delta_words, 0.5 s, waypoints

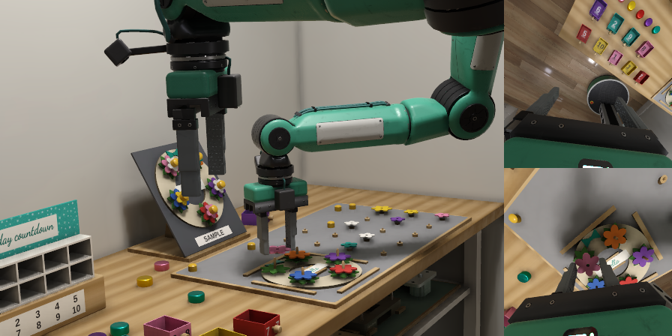R 31 419 1458, 0 100 1, 90 0 44, 44. L -61 174 911, 0 100 0, 19 0 98, 110. Base. Camera 483, -1 18 98, 100 4 0

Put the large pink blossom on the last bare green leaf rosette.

R left 7 down 1 near 5 cw 1 close 3 L right 0 tipaway 0 B500500500
